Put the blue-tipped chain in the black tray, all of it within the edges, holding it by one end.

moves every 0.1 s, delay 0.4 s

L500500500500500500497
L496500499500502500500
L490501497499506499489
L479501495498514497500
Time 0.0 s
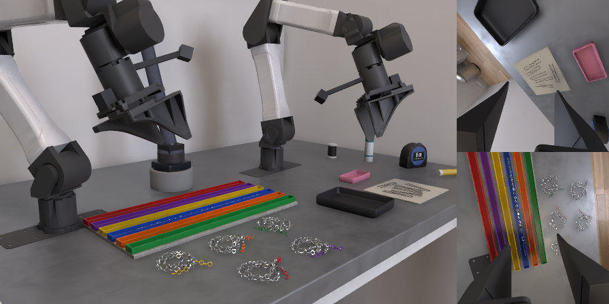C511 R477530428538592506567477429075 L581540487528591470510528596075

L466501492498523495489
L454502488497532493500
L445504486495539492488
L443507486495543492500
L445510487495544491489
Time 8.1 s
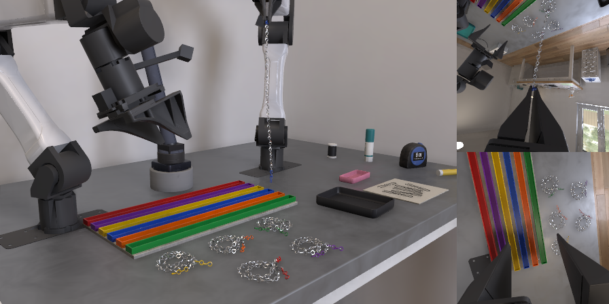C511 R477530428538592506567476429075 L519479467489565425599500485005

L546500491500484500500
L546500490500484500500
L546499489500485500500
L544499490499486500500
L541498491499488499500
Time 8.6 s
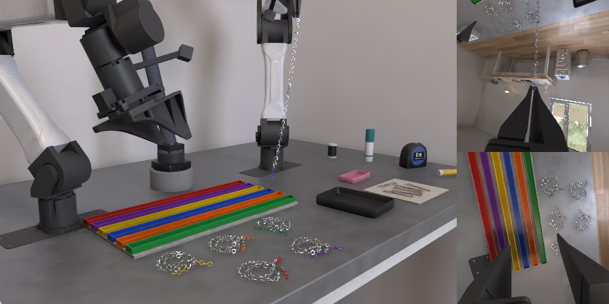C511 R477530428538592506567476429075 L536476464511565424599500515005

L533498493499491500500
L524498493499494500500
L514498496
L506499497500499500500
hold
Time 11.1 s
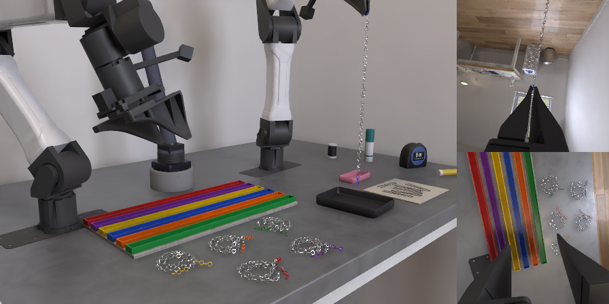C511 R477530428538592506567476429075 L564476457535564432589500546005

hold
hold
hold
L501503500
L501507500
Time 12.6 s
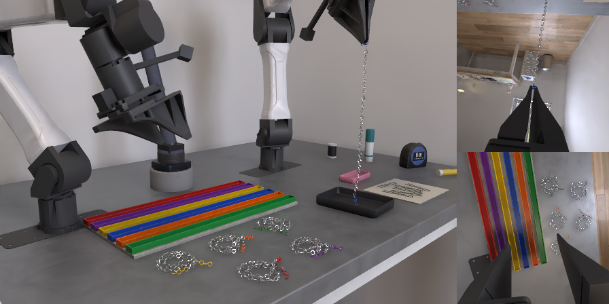C511 R477530428538592506567476429075 L564490457534568435589500546005

L501531501503500501500
L501531502503500501500
L500532501502500502500
L500533500502500502500
L500532500502501501500
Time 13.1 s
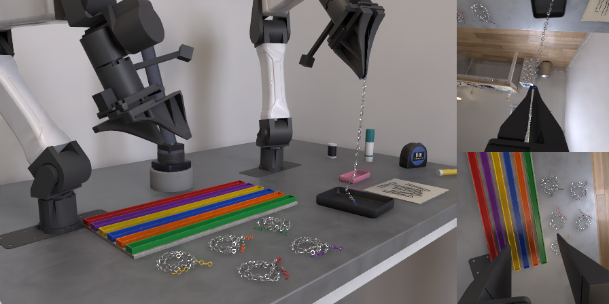C511 R477530428538592506567476429075 L565506457532572439589500546005

L500531499502500501500
L499532499502500501500
L500532499502500502500
L501533499503500502500
L500534499503500502500
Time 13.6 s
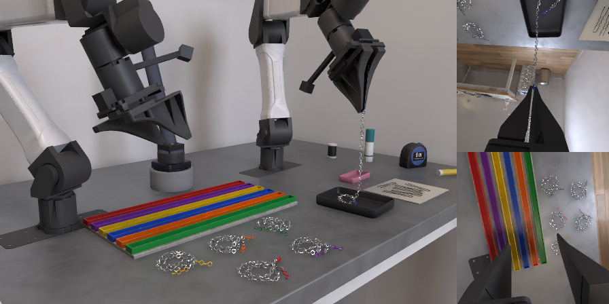C511 R477530428538592506567476429075 L565523458530576442589500546005

L500534500503500502500
L499533501503500502500
L500533500503500501500
L500533499502500501500
L501533499
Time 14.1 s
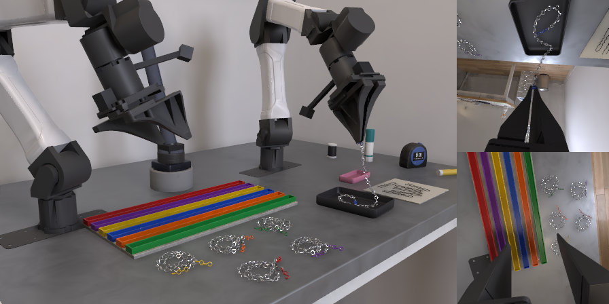C511 R477530428538592506567476429075 L565538457528579446589500546005

L502533500
L501529500
L500525500
L501517500
L501511500
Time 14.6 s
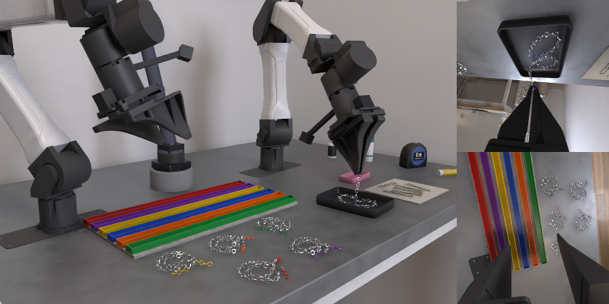C511 R477530428538592506567476429075 L564554457526582449589500546005

hold
hold
hold
L499503501500500501515
hold
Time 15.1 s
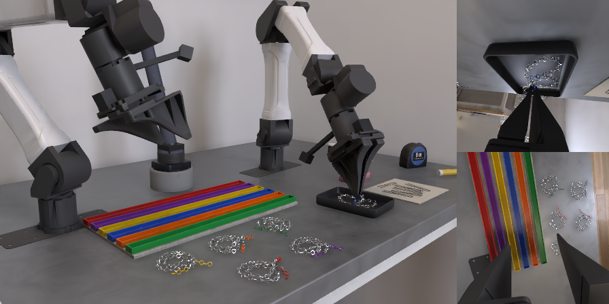C511 R477530428538592506567476429075 L565564457527582449589500546005

L500502501
hold
L500499501
L498493502
L497482505500500500510
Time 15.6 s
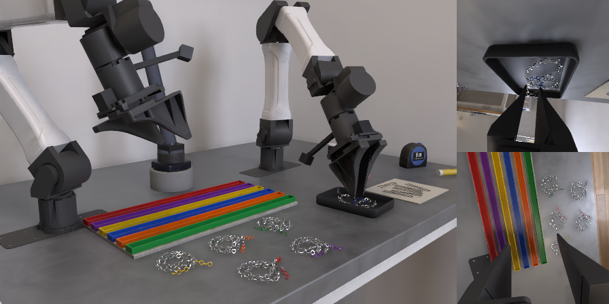C511 R477530428538592506567476429075 L564564457526582449589500546020

L497468506
L497458507499500500528
L495454508
L494458508500500500523
L495465509
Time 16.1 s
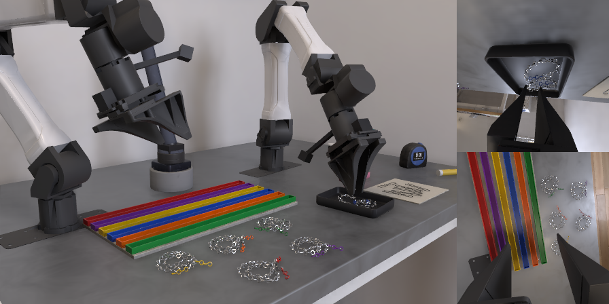C511 R477530428538592506567476429075 L564562458526582450589500546026

L497476507
L498487504
hold
hold
hold
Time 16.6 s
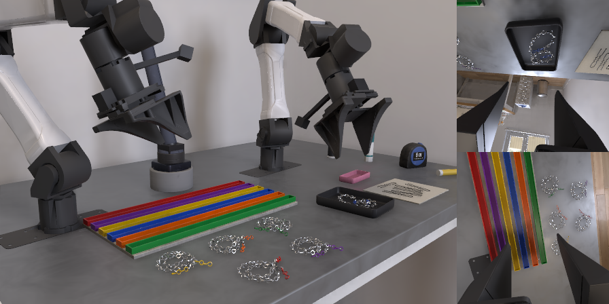C511 R477530428538592506567476430075 L562543462526582449589500546075

hold
hold
hold
hold
hold
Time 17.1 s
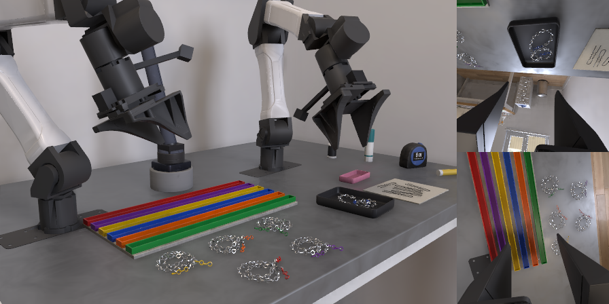C511 R477530428538592506567476429075 L561540463526582450589500546075

hold
hold
hold
hold
hold
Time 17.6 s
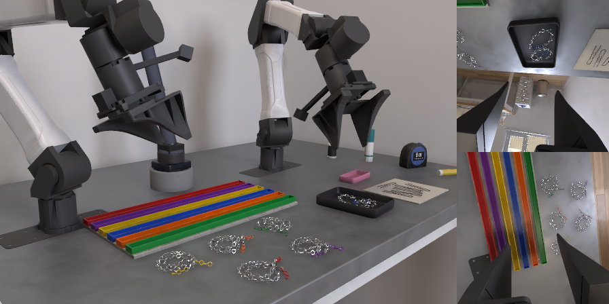C511 R477530428538592506567476429075 L561540463526582450589500546075

done
